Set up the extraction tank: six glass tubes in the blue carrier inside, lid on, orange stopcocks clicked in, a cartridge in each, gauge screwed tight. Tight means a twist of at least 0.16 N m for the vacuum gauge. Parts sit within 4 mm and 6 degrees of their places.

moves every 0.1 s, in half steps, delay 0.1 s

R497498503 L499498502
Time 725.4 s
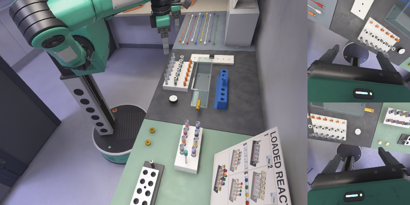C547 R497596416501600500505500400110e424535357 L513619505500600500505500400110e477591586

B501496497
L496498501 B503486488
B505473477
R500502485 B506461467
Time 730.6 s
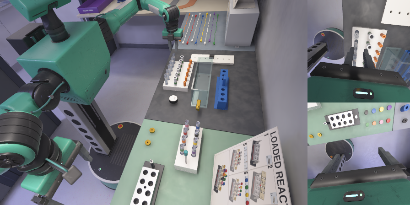C547 R434609287500600500472501404110e349588268 L507651493500600499594500466027e458598571

L496528527500492500500
L498514511
L498504501
hold
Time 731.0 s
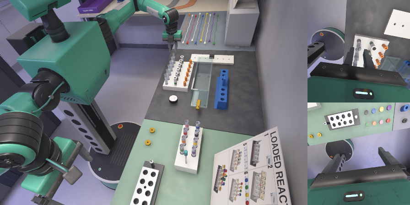C547 R434609287500600500472500404110e349588268 L507657499500600500596500471027e452600575

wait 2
L498498501
R496498501
R493496500 L497496502
hold
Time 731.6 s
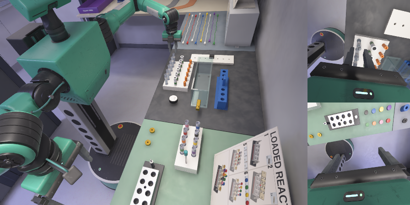C547 R434609287500600500472500404110e349588268 L507657499500600500596500471027e452600575

hold
hold
L500512500
L500524500
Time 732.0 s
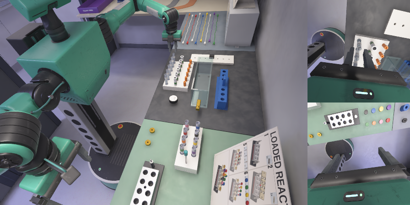C547 R433609287500600500472500404110e349589268 L506656499500600500596500471027e452600575

L500534500
L500538500
L498530501
L498518501
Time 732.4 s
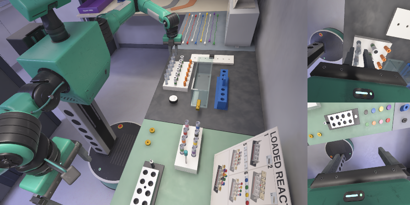C547 R433609287500600500472500404110e349589268 L507664499500600500596500471027e452601574

L498508501
L498502501
hold
L498498501499500498484
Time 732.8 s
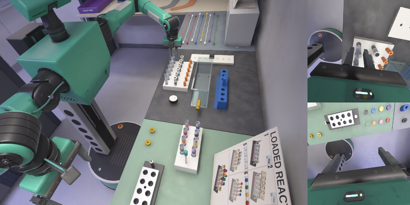C547 R433609287500600500472500404110e349589268 L507666499500600500596500471027e453601574

hold
hold
hold
hold
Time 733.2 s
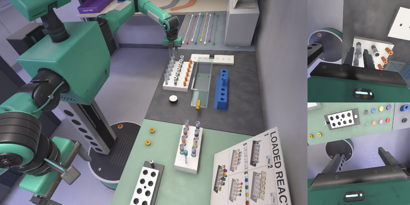C547 R433609287500600500472500404110e349589268 L507666499501600499596499471025e452601575

hold
L498496501
L498482501
L497462499
L499432498
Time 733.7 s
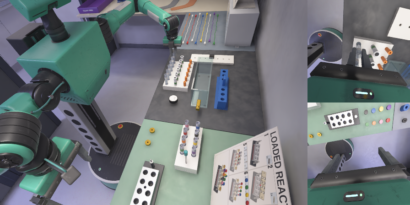C547 R433609287500600500472500404110e349589268 L507665499501600499596499471015e452601575

Re498496501 L507410496e513480494
L523406485
L545414470
L565438457
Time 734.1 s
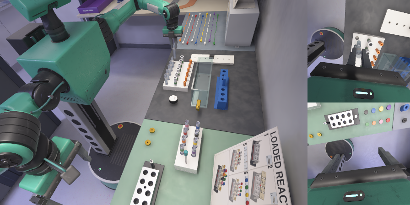C547 R433609287500600500472500404110e349589268 L509647497501600499596499471015e455597573

L578458448
L585468447
L585472444e579472431
L585474444
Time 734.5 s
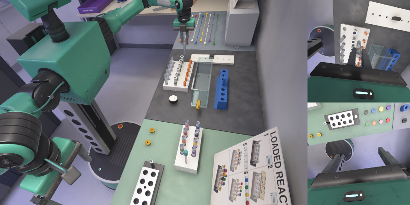C547 R433609287500600500472500404110e349589268 L526636486500600499596500471015e472592562

L585474444
L588476444
L588476444
L586476445
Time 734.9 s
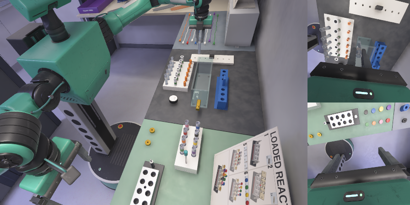C547 R433609287500600500472500404110e349589268 L546631473500600499596500471015e487588545

L586476445e554476404
L586480445
L583488448501500497500
L565520460
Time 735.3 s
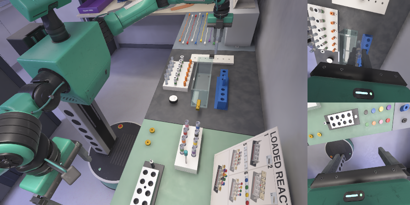C547 R433609287500600500472500404110e349589268 L565626460500600499596500471015e499583525

L544548473
L522554490
L507542500
L499522506
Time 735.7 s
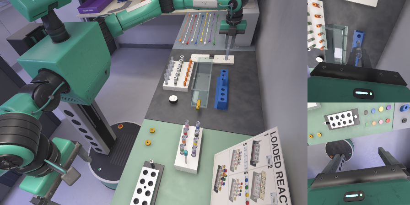C547 R433609287500600500472500404110e349589268 L576634453500600500596500471015e504586513

hold
hold
hold
L499512503
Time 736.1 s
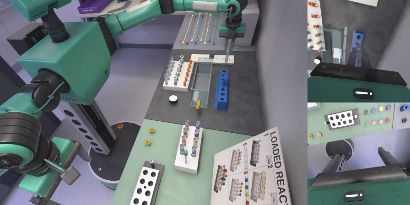C547 R433609287500600500472501404110e349589268 L576637453501600500596499471015e504588513

L499528503
L499546503
L499556503
L497556502
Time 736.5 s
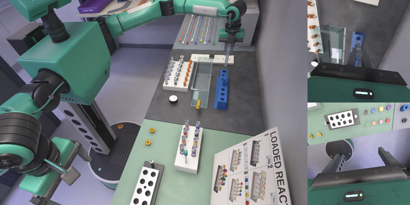C547 R433609287500600500472501404110e349589268 L576644453501600500596499471015e504591514

L497548502500500500500
L497542502
L498538501
L498538501
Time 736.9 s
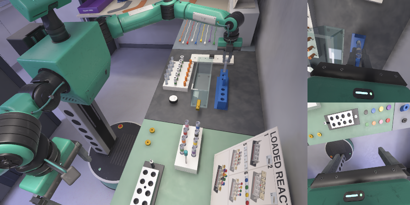C547 R433609287500600500472501404110e349589268 L576655453500600500596500471015e504596514

L498536501
L498534501
L499530503
L499520503
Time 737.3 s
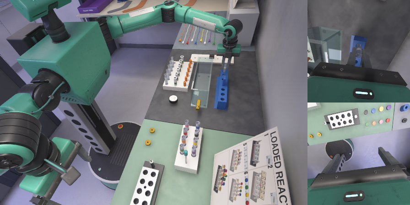C547 R433609287500600500472501404110e349589268 L576664453500600500596500471015e505600514

L497514502
L497506502
hold
hold
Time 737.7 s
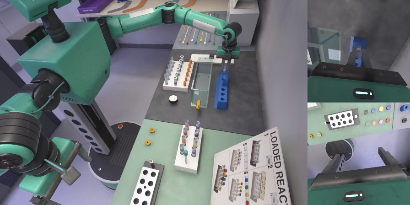C547 R433609287500600500472501404110e349589268 L576666453500600500596500471015e505602514

L498498501500500500515
L498498501500500500512
hold
hold
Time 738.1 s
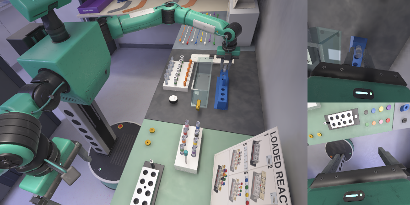C547 R433609287500600500472501404110e349589268 L576666453500600500596500471027e505602513

L499490503
L499476503
L493452504
L486426507
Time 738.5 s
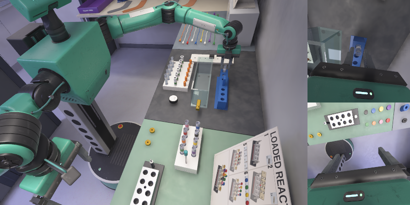C547 R433609287500600500472500404110e349589268 L576661453500600500596500471027e504599514

L468420516e488460529
L443436530e477468556
L423462539e470482570
R498498504 L413486546e460496581
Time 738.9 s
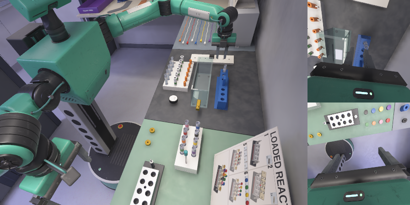C547 R433609287500600501472501404110e349590268 L567648457501600500596499471027e501593522

L407500547e456504582
L405506548e454506576
L404508547e453506570
L404506547e449506567
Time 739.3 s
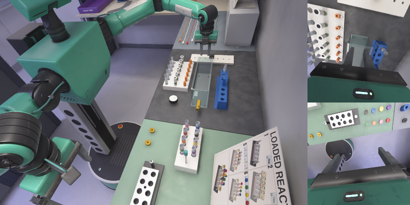C547 R433609287500600500472501404110e349589268 L545648469501600500596499471027e488593545

L405506546e446506564
L406506546
L404506547
L404506547
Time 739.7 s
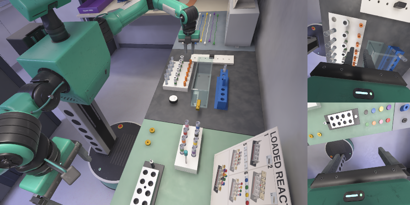C547 R433609287500600500472501404110e349589268 L524649479501600500596499471027e475595559

L408510546
L413518543
L431526534
L460530519
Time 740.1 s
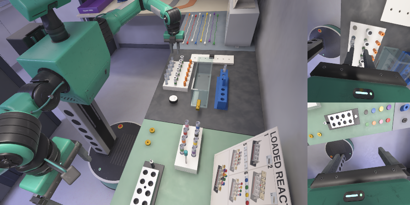C547 R433609287500600500472501404110e349589268 L507652487501600500596499471027e463597568

L484524508
L495510503
hold
L496498501
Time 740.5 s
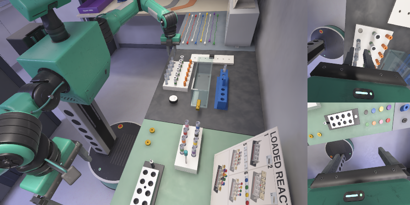C547 R433609287500600500472500404110e349589268 L504656489500600500596500471027e459599571

hold
L498506501
L498518501
L498528501
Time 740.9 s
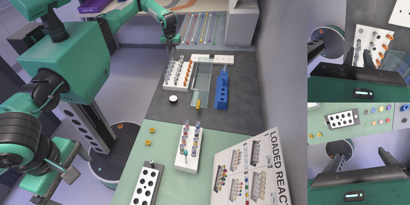C547 R433609287500600500472500404110e349589268 L504658489500600500596500471027e459599571

L498536501
L498534501
L498524501
L497514499
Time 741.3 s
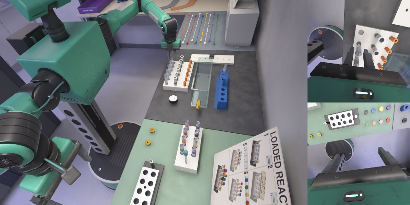C547 R433609287500600500472500404110e349589268 L504666489500600500596500471027e460601571

hold
L498500501
L498498501499500498484
hold
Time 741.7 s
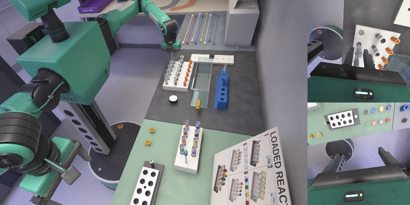C547 R433609287500600500472500404110e349589268 L504666489500600500596500471027e460601571

hold
hold
L498496501
L498482501
Re500498500 L498462501e500486500
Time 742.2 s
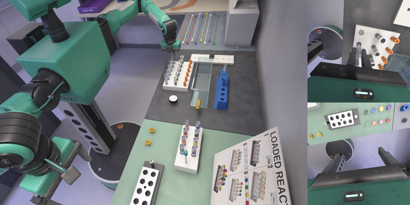C547 R433609287500600500472500404110e349589268 L504666489501600499596499471015e459601571

L498434501
L502408499
L513402491
L529406483
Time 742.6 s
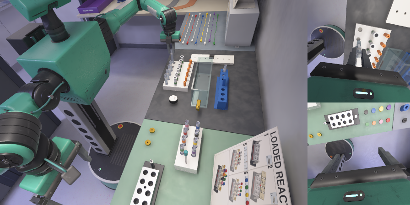C547 R433609287500600500472500404110e349589268 L504649488501600499596499471015e459598571

L553428468
L575450453e573470444
L585470447e577470435
L586480445e571476434
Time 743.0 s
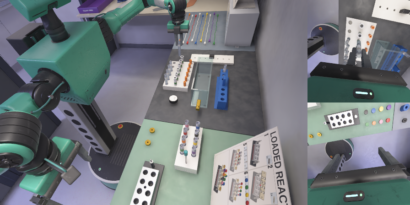C547 R433609287500600500472500404110e349589268 L518635480500600500596500471015e470592563

L588482444
L589484446
L589484446
L589484446
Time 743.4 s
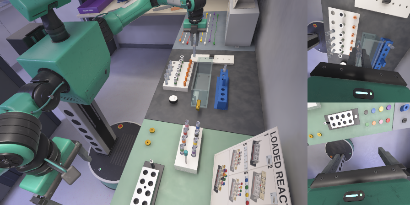C547 R433609287500600500472500404110e349589268 L540631466500600500596500471015e489587543

L589486446e552484415
L589486446
L589484446
L586492448
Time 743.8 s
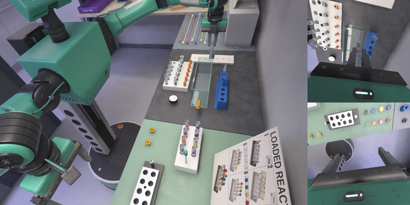C547 R433609287500600500472500404110e349589268 L558628455500600500596500471015e497585529

L574516456
L559538466
L534544482
L512540497
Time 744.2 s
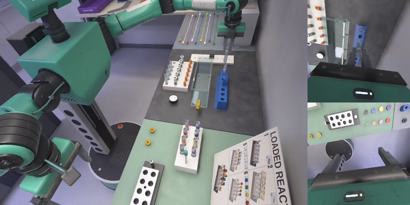C547 R433609287500600500472500404110e349590268 L573632445500600500596500471015e504586510

L501524504500500500500
hold
L499500503
hold
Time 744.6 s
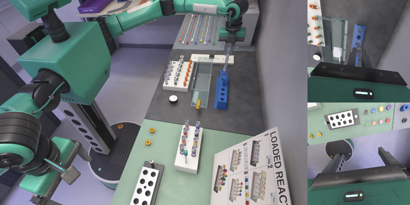C547 R433609287500600500472501404110e349590268 L574637445500600500596500471015e505588509

hold
L497512502
L497526502
L499544503
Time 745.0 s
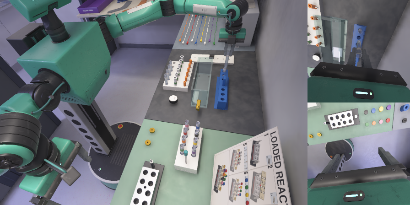C547 R433609287500600500472501404110e349590268 L574639444500600500596500471015e505589509

L499556503
L498556501
L497548502
L498542504
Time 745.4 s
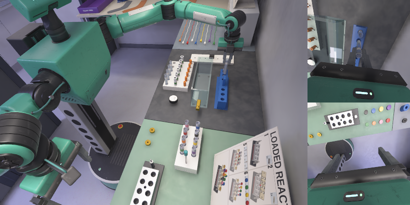C547 R433609287500600500472501404110e349590268 L574651444500600500596500471015e506594509

L499538503
L498536501
L498536501
L499534503e503510491
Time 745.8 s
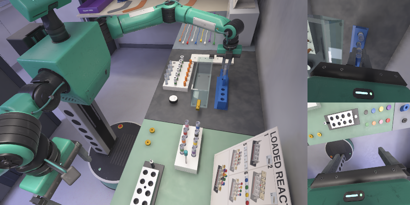C547 R433609287500600500472501404110e349590268 L574660444500600500596500471015e506599509

L499528503
L497522502
L497516502
hold
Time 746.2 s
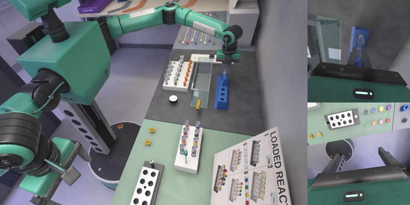C547 R433609287500600500472501404110e349590268 L574666444500600500596500471015e506601509

hold
hold
L498500501500500500514
L498500501500500500512
hold
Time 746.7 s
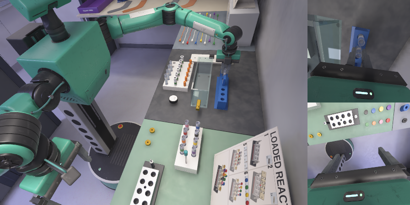C547 R433609287500600500472501404110e349590268 L574667444500600500596500471029e506601509

hold
L498488504
L498474504
L495450503
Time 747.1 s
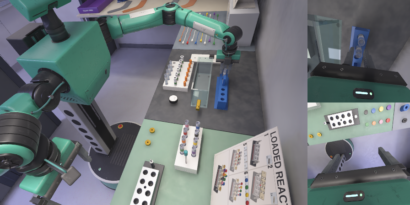C547 R433609287500600500472501404110e349590268 L574666445500600500596500471027e506601509

L487426506
L469420515
L444434527
L424460538
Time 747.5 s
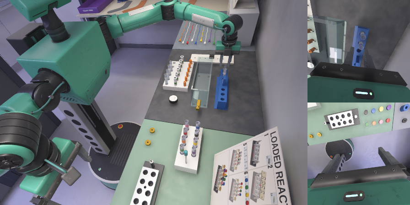C547 R433609287500600501472501404110e349590268 L571652446500600500596500471027e505595513

L413486543
L405502546
L405506546
L404506544e456498572
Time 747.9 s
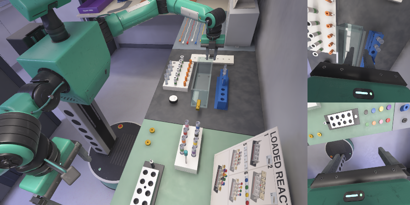C547 R433609287500600500472501404110e349590268 L552647455501600500596499471027e497593531

L403506545
L403506545
L404508544
L404508544
